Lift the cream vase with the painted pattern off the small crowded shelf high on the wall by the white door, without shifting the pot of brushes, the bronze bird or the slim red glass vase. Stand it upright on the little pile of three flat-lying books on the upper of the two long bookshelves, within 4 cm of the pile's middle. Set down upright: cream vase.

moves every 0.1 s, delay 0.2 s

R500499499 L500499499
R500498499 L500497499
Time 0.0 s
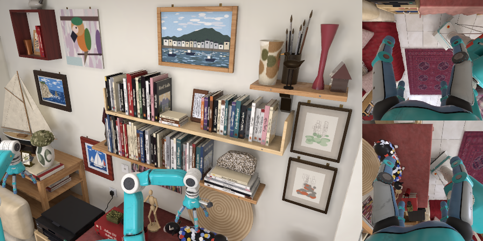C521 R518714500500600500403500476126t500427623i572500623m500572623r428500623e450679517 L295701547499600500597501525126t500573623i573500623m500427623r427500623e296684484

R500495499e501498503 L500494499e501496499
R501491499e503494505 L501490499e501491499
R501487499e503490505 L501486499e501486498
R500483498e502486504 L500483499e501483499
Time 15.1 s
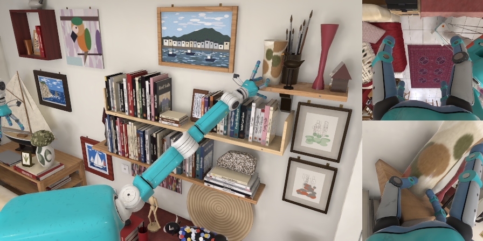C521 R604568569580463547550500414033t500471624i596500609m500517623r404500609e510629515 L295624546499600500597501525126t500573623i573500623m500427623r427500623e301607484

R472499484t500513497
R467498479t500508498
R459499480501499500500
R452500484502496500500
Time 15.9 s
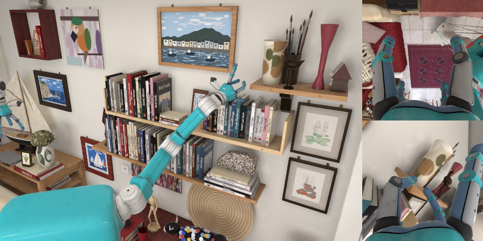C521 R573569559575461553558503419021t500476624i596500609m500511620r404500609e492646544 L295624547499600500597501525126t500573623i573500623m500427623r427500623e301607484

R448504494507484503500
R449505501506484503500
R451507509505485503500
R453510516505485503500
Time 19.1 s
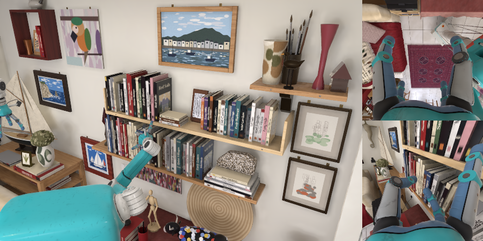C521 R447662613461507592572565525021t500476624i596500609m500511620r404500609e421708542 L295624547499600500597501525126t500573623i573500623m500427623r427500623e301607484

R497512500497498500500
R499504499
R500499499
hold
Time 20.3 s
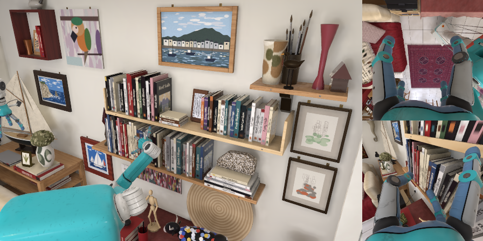C521 R445670615458514590571566523055t500460627i589500614m500529627r411500614e421711540 L295624547499600500597501525126t500573623i573500623m500427623r427500623e301607484

Rm500517495
hold
hold
R500499499
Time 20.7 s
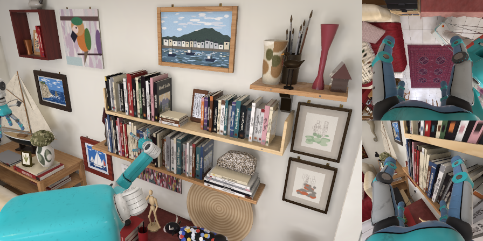C521 R445670615458513590571566523126t500428623i574500623m500571624r426500623e421711540 L295624547499600500597501525126t500573623i573500623m500427623r427500623e301607484

R500502499e502504501 L500502499e500504500
R500507499e503510501 L500507499e500510500
R501513499e504516501 L500512499e500515500
R501517499e503521501 L500517499e499518499
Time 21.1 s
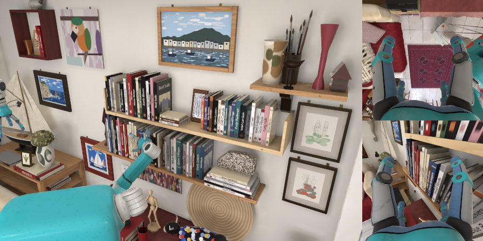C521 R445671615458514590571566523126t500427623i573500623m500572623r427500623e421712540 L295625547499600500597501525126t500573623i573500623m500427623r427500623e301608484

R500521499500500500500e503524499 L500522498e497519497
R500524499e502526498 L500525498e496519495
R500522498e502524499 L500521499e498519497
R500519498e502522500 L501519499e499519499
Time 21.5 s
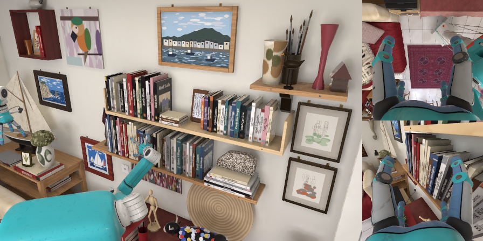C521 R445680615458514590571566523126t500427623i573500623m500572623r427500623e422721540 L295634547499600500597501525126t500573623i573500623m500427623r427500623e300615484

R500516499e502520501 L501517499e500520500
R501518500e502520501 L500518498e500520500
R501520499e502522501 L500519499e500521500
R501519499e502522501 L500518499e500521500
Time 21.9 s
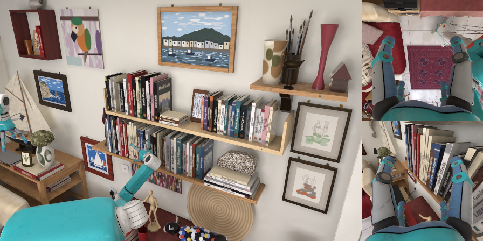C521 R445689615458514590571566523126t500427623i573500623m500572623r427500623e423731540 L295643547499600500597501525126t500573623i573500623m500427623r427500623e300623483

R500518499e501521501 L501519499e499520500
R500518499e501521501 L501519499e500521500
R500519499e502522501 L500518498e500521500
R500520499e502523500 L500520498e499521499
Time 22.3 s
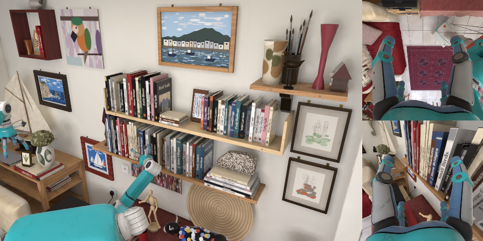C521 R445698615458514590571566523126t500427623i573500623m500572623r427500623e423740540 L295652547499600500597501525126t500573623i573500623m500427623r427500623e300632483

R500521499e501523500 L500520499e498521499
R500518499e501521501 L500519499e499521501
R500519499e502522501 L500520499e499521500
R501520499e502523501 L501520499e499521500
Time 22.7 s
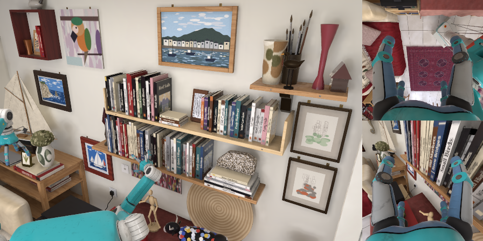C521 R445707615458514590571566523126t500427623i573500623m500572623r427500623e424750540 L295661547499600500597501525126t500573623i573500623m500427623r427500623e299641483

R501520499e502523501 L501519499e499521500
R500518499e502522502 L500517499e499521501
R500514498e503520503 L500514499e501521503
R500509498e503515504 L500510499e502517503
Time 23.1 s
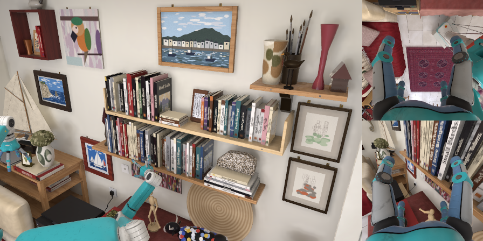C521 R445716615458514590571566523126t500427623i573500623m500572623r427500623e425760541 L295670547499600500597501525126t500573623i573500623m500427623r427500623e299651483

Re502507502 Le501509502
L501499498
hold
hold
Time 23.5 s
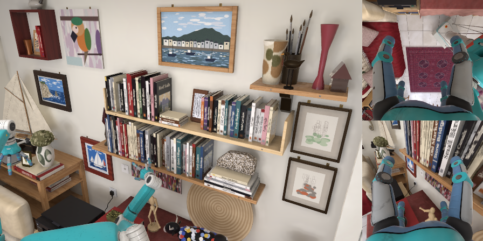C521 R445720615458514590571566523126t500427623i573500623m500572623r427500623e426766542 L295674547499600500597501525126t500573623i573500623m500427623r427500623e300658484

hold
hold
hold
hold
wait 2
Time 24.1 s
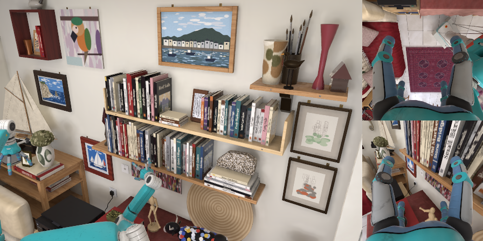C521 R445720614458514590571566523126t500427623i573500623m500572623r427500623e426766542 L295674547499600500597501525126t500573623i573500623m500427623r427500623e299657484

hold
R501506499498499500500
R501514499497498499500
R502521500496497499500
R503526501495496499500
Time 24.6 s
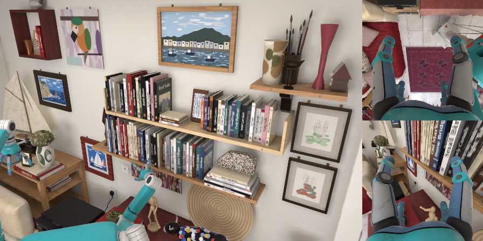C521 R445722614457516589571567523126t500427623i573500623m500572623r427500623e426766541 L295674547499600500597501525126t500573623i573500623m500427623r427500623e299657484

R505533501493495499500
R506538501492494498500
R508542501492493497500
R510543501492493497500
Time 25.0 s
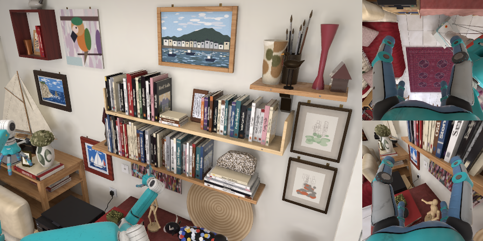C521 R446735615452524584571567521126t500427623i573500623m500572623r427500623e428771539 L295674547499600500597501525126t500573623i573500623m500427623r427500623e299657484

R512542502492492496500
R515542502492491495500
R519540502493490495500
R522539502494490495500
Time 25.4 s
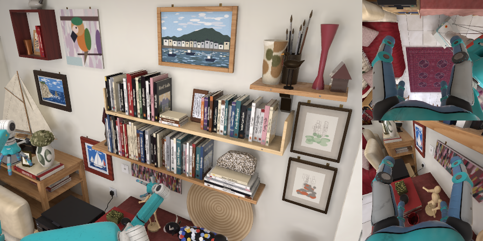C521 R450755616444537575572566522126t500427623i573500623m500572623r427500623e435777537 L295674547499600500597501525126t500573623i573500623m500427623r427500623e299657484

R524538502494489494500
R524537503494489494500
R522534507495491495500
R519531510496492495500
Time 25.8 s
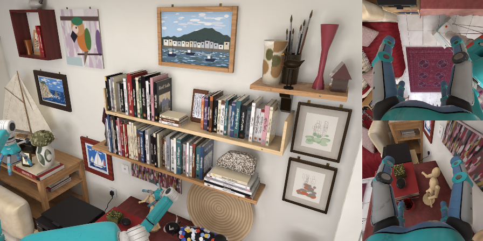C521 R460772617437548561574562527126t500427623i573500623m500572623r427500623e447780538 L295674547499600500597501525126t500573623i573500623m500427623r427500623e299657484

R516527511496493495500
R513522512497493496500
R510517511498494497500
R507513509499495498500
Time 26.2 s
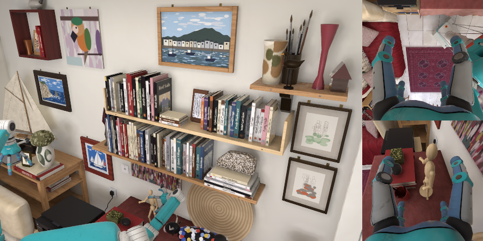C521 R467786621434556550574559532126t500427623i573500623m500572623r427500623e460779539 L295674547499600500597501525126t500573623i573500623m500427623r427500623e299657484

R505510507500496499500
R503506504
R502502502500499500500
R501499500
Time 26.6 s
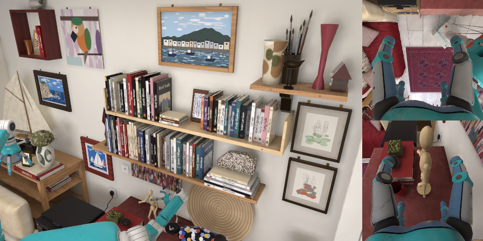C521 R470793625432559544573557537126t500427623i573500623m500572623r427500623e467775542 L295674547499600500597501525126t500573623i573500623m500427623r427500623e299657484

hold
hold
hold
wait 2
R500498500
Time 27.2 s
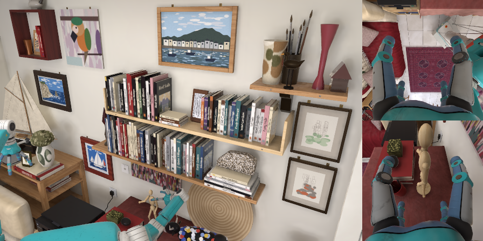C521 R470793626432559544573557537126t500427623i573500623m500572623r427500623e468774542 L295674547499600500597501525126t500573623i573500623m500427623r427500623e299657484

hold
R500498500
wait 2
R497502502t500509500i491500500m500492500r509500500
R492506504t500513500i488500500m500488500r512500500
R488509507500499500500t500512500i489500500m500489500r511500500
R486511509t500504501i496500501m500496501r504500501
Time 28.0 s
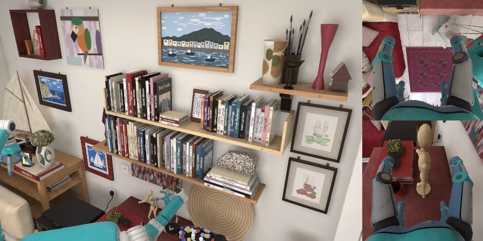C521 R470793626432559544573557537126t500429623i570500624m500570624r430500624e468774543 L295674547499600500597501525126t500573623i573500623m500427623r427500623e299657484

R486512510500499500500t500515502i476500501m500476501r524500501
R486513510t500499499i498500499m500498499r502500499
R486512510500499499500t500498498i502500498
R485512509t500495498r491500498
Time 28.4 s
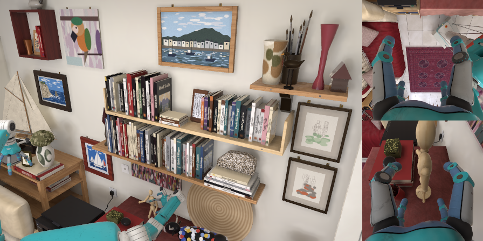C521 R464799630431559542572558538100t500443624i556500625m500556625r444500625e466773544 L295674547499600500597501525126t500573623i573500623m500427623r427500623e299657484

R487510508501499500500t500499500
R490508507i502500500m500502500
R494504505
R496503502
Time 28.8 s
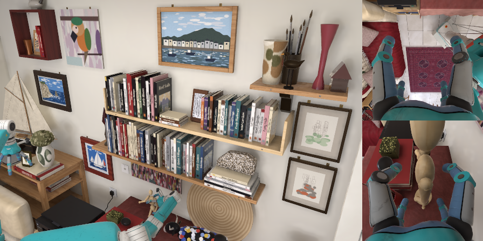C521 R458805634431559541572557539103t500441623i557500623m500557623r443500623e466770546 L295674547499600500597501525126t500573623i573500623m500427623r427500623e299657484

hold
R499499499
hold
hold
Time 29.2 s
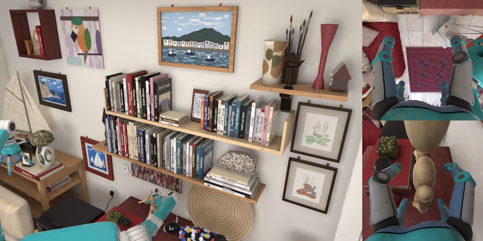C521 R456806636431559542572557540104t500441623i558500623m500558623r442500623e466769547 L295674547499600500597501525126t500573623i573500623m500427623r427500623e299657484

Rt500506500i496500500m500496500r505500500
Ri495500500m500495500r506500500
Ri495500500m500495500r506500500
Ri495500500m500495500r506500500
Rt500501500i495500500m500495500r506500500
Rt500502500i495500500m500495500r506500500
Rt500503500i495500500m500495500r506500500
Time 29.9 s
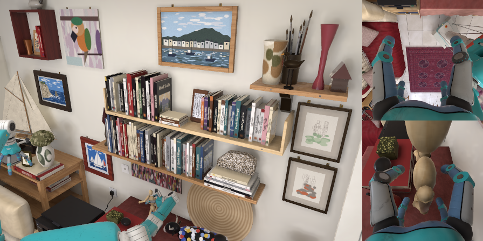C521 R455806636431559542572557539093t500447623i553500623m500553623r449500623e466769546 L295674547499600500597501525126t500573623i573500623m500427623r427500623e299657484

Rt500504500i495500500m500495500r505500500
Rt500504500i495500500m500495500r505500500
Rt500503500i495500500m500495500r505500500
Rt500504500i495500500m500495500r505500500
Rt500504500i495500500m500495500r505500500
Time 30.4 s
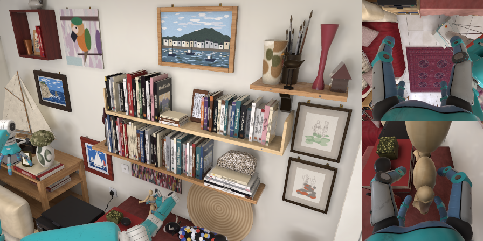C521 R455806636431559542572557539080t500452623i545500623m500545623r457500623e466769546 L295674547499600500597501525126t500573623i573500623m500427623r427500623e299657484

Rt500505500i495500500m500495500r505500500
Rt500505500i495500500m500495500r505500500
Rt500505500i495500500m500495500r505500500
Rt500505500i495500500m500495500r505500500
Rt500505500i495500500m500495500r505500500
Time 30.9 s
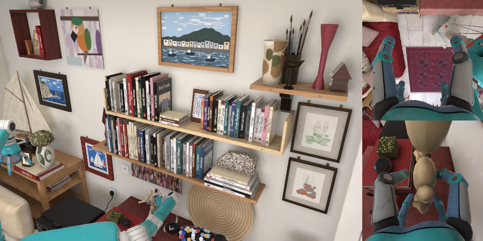C521 R455806636431559542572557540066t500459623i538500623m500538623r464500623e466769546 L295674547499600500597501525126t500573623i573500623m500427623r427500623e299657484

Rt500505500i495500500m500495500r504500500
Rt500505500i495500500m500495500r504500500
Rt500505500i495500500m500495500r504500500
Rt500505500i495500500m500495500r504500500
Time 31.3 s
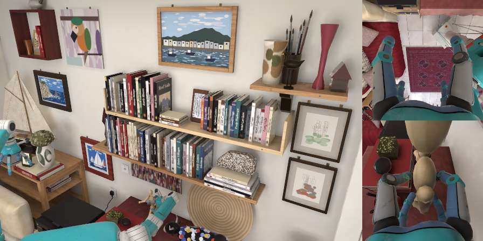C521 R455806636431559542572557540054t500465623i532500623m500533623r470500623e466769546 L295674547499600500597501525126t500573623i573500623m500427623r427500623e299657484

Rt500505500i495500500m500495500r504500500
Rt500505500i495500500m500495500r504500500
Rt500505500i494500500m500495500r504500500
Rt500505500i494500500m500495500r504500500
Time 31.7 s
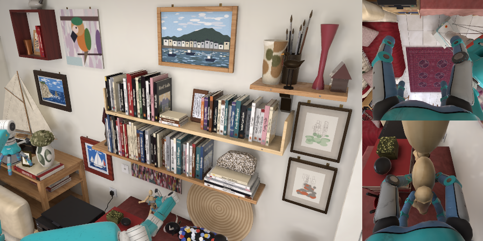C521 R455806636431559542572557539042t500471623i527500623m500527623r474500623e466769546 L295674547499600500597501525126t500573623i573500623m500427623r427500623e299657484

Rt500505500i494500500m500495500r504500500
Rt500500499i500500499m500495500r505500500
Rt500507497i489500495m500490496r508500497
Rt500521489i469500482m500471483r527500484
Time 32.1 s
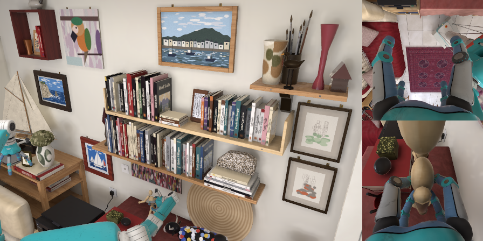C521 R455806636431559542572557539034t500475624i524500624m500523624r478500623e466769546 L295674547499600500597501525126t500573623i573500623m500427623r427500623e299657484

Rt500532480i457500466m500458466r541500467
Rt500534476i455500460m500455459r544500460
Rm500455458
R499499500500500501500
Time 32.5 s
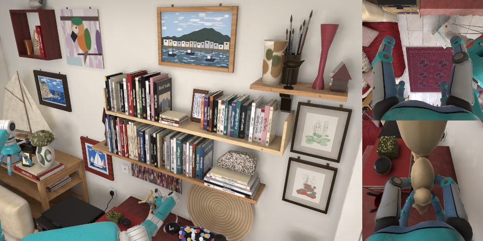C521 R456806636431559541572557539031t500478622i521500623m500522624r478500623e466769546 L295674547499600500597501525126t500573623i573500623m500427623r427500623e299657484

Rt500532477
hold
R500499499
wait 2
R499497499
R499494499
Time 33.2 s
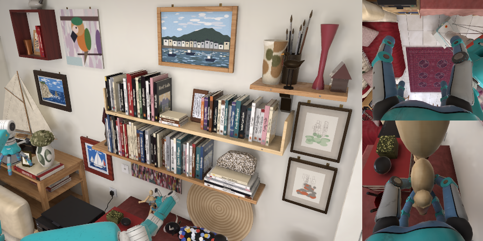C521 R456806636431560541573556539030t500479622i521500623m500522624r478500623e466768547 L295674547499600500597501525126t500573623i573500623m500427623r427500623e299657484

R500491500
R500489500t500525483i465500469m500458465r541500466
R501486499t500525481i463500464m500459463r539500466
R500485499t500521486i467500471m500464471r535500473
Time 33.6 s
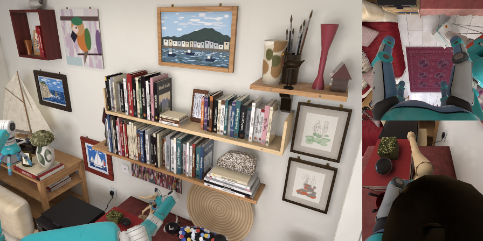C521 R455805636431560541572557539020t500485619i514500621m500518622r482500620e465769547 L295674547499600500597501525126t500573623i573500623m500427623r427500623e299657484

R500487499t500516490i472500478m500468478r530500480
R500490499t500519487i468500473m500465473r533500475
R500493499t500522484i465500468m500462468r537500471
Rt500525481i463500463m500459463r539500466
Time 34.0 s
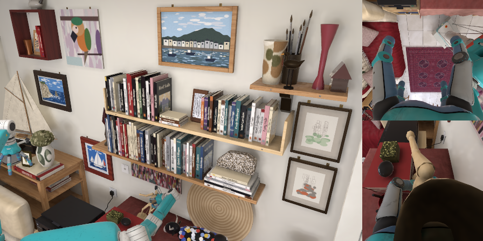C521 R456800636431559541572557539020t500485620i515500622m500518622r482500620e465768547 L295674547499600500597501525126t500573623i573500623m500427623r427500623e299657484

hold
hold
R501497499500501501500
R501496499500503501500
R501495500500505500500
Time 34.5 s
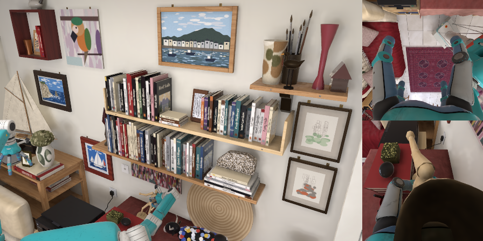C521 R455799636431559541572557539020t500485620i514500622m500518622r482500620e464768547 L295674547499600500597501525126t500573623i573500623m500427623r427500623e299657484

R501494500500507500500
R501490500500510500500
R500485500500511500500
R497474500501511500500
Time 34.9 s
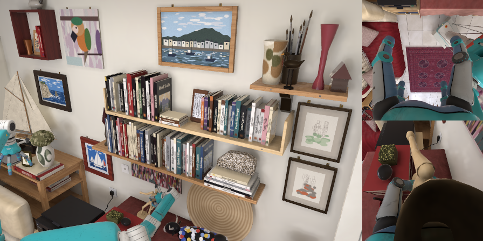C521 R456798637434559546575557534020t500485620i514500622m500519622r482500620e462771546 L295674547499600500597501525126t500573623i573500623m500427623r427500623e299657484

R495464500503510501500e477502498
R492459500505508502500
R490460499506505502500
R489460497506503502500
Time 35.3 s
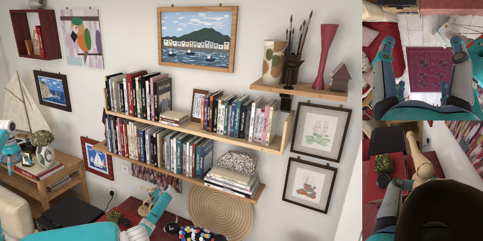C521 R455788637442558557579557523020t500485620i514500622m500519622r482500620e454774544 L295674547499600500597501525126t500573623i573500623m500427623r427500623e300657484

R488460496505502502500
R486460494504501503500
R484461492504500503500
R483463490503500503500
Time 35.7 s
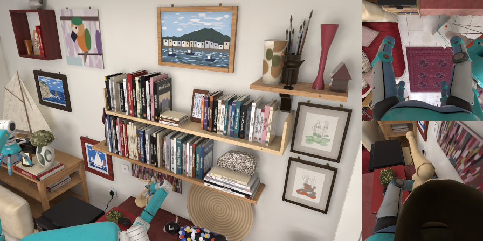C521 R450771637444552565579557522020t500485620i514500622m500519622r482500620e447772544 L295674547499600500597501525126t500573623i573500623m500427623r427500623e300657484

R482465487502500503500
R482468485502499503500
R482472485502499503500
R484476486501499503500
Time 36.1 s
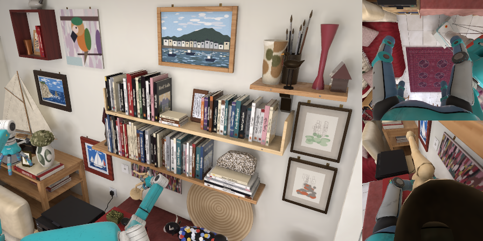C521 R443755633442547567576560524020t500485620i514500622m500519622r482500620e441769545 L295674547499600500597501525126t500573623i573500623m500427623r427500623e300657484

R486480488
R489484490501499502500
R492488492
R496493495
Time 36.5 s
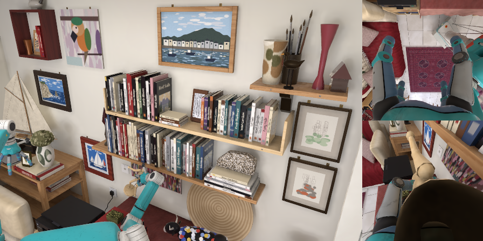C521 R436745627440544567574562526020t500485620i514500622m500519622r482500620e436767545 L295674547499600500597501525126t500573623i573500623m500427623r427500623e300657484

hold
hold
hold
R500496499 L500497499
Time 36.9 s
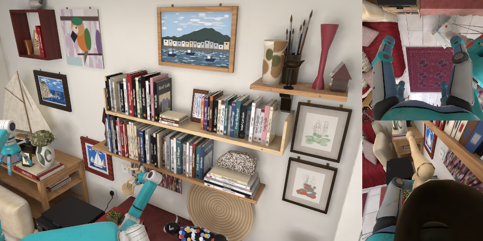C521 R434743625439543567573563527020t500485620i514500622m500519622r482500620e434766545 L295674547499600500597501525126t500573623i573500623m500427623r427500623e300657484

R500492499e500495500 L500493498e500495499
R501487499e501490499 L500488498e500488498
R501482498e502485499 L500482498e500482498
R501478498e502481499 L501478498e501480500
R500473499e502478500 L501474499e503480503
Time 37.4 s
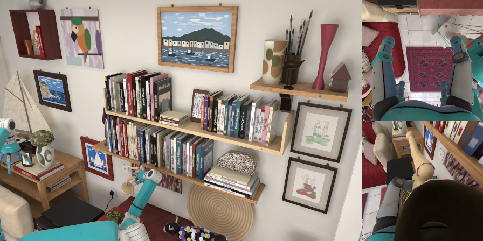C521 R433740626439543567573563527020t500485620i514500622m500519622r482500620e434764545 L295672547499600500597501525126t500573623i573500623m500427623r427500623e300655484

R500471499e502476501 L500472499e511478504
R500474498e502478500 L500474499e508478502
R501476498e501479500 L501475498e504478500
R501478498e501480499 L500478498e498479499
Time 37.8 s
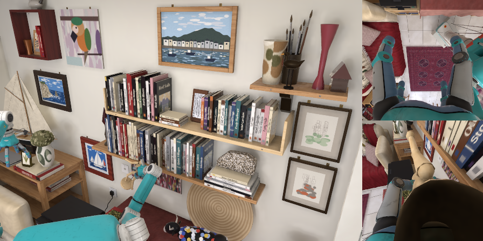C521 R433730626439543567573563527020t500485620i514500622m500519622r482500620e435754545 L295661547499600500597501525126t500573623i573500623m500427623r427500623e302646485

R500477499e501480499 L500478499e498479499
R500477499e501480499 L500478499e499479500
R500476499e501479500 L501477499e502479500
R500477499e501480500 L500477499e502479500
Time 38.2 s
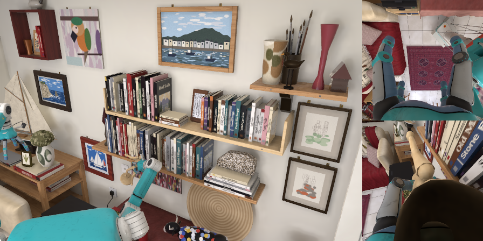C521 R434720625439543567573563527020t500485620i514500622m500519622r482500620e436745545 L295652547499600500597501525126t500573623i573500623m500427623r427500623e303637485

R500477499e501480500 L500477499e501479500
R500477498e501480499 L500477499e499479499
R500476498e501479500 L500476498e499478499
R501476499e501479500 L500477498e500478499
